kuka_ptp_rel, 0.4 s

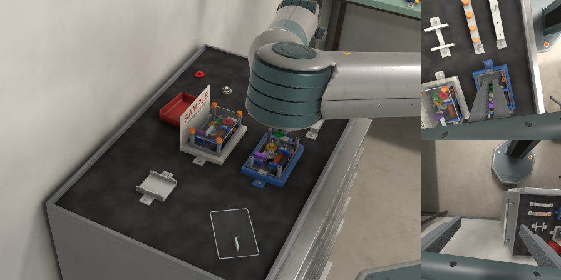R joints -42 137 78 106 -50 101 -116, 471 -224 416, 0 0 -100, 0 100 0, 128. L joints 106 52 -112 128 -89 76 -15, 475 252 72, 0 0 -100, -100 0 0, 9. Torso joints 790. Base. Camera 122 1153 858, 38 -65 -66, -85 -53 3

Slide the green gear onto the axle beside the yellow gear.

L: PTP_REL {A1 -0.46, A2 -0.06, A3 -0.16, A4 -0.24, A5 -0.49, A6 -0.27, A7 -0.08}
L: GRIP(6.9)
